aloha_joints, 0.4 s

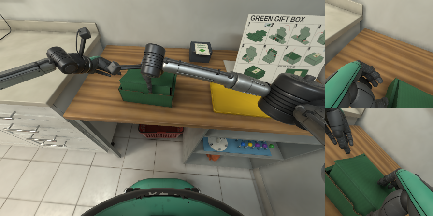R joints 74 20 -78 104 29 -85 71, 515 52 115, 12 1 -99, 98 13 12, 73, tips 16 7 127, 20 92 128, 4 97 126, -13 96 122, -28 96 106. L joints 75 65 -81 103 58 -38 98, 596 207 106, 22 -68 -70, -86 -48 20, 31, tips 15 -24 124, 21 -70 125, 4 -70 125, -13 -70 121, -28 -72 109. Torso joints 258. Base. Head 0 49. Camera 124 0 480, 57 0 -82, 0 -100 0
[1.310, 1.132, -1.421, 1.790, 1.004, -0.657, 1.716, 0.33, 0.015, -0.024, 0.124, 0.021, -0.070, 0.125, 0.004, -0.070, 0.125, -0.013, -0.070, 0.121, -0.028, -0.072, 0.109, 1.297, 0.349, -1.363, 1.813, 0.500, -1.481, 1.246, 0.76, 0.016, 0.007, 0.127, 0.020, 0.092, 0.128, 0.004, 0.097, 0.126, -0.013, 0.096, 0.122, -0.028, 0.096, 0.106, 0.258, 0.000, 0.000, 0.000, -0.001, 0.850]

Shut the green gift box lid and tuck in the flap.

[1.313, 1.137, -1.419, 1.789, 1.017, -0.658, 1.704, 0.33, 0.014, -0.024, 0.124, 0.021, -0.071, 0.125, 0.004, -0.071, 0.125, -0.013, -0.070, 0.121, -0.028, -0.073, 0.109, 1.294, 0.347, -1.362, 1.810, 0.509, -1.482, 1.243, 0.56, 0.016, 0.018, 0.126, 0.020, 0.086, 0.127, 0.004, 0.093, 0.126, -0.013, 0.094, 0.122, -0.028, 0.095, 0.107, 0.258, 0.000, 0.000, 0.000, -0.002, 0.850]
